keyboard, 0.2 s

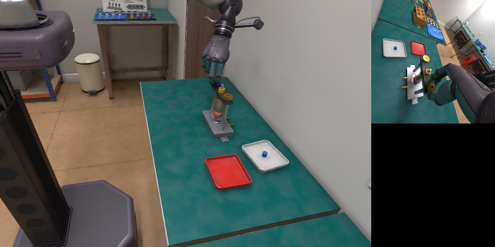R 121 333 708, 0 100 2, -37 2 -93, 19, tips 14 29 124, 24 62 125, 6 63 125, -10 42 56, -22 42 51. Base. Camera 485, 3 59 81, 100 -5 0

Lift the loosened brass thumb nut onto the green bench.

> r8 w1 q3 x15
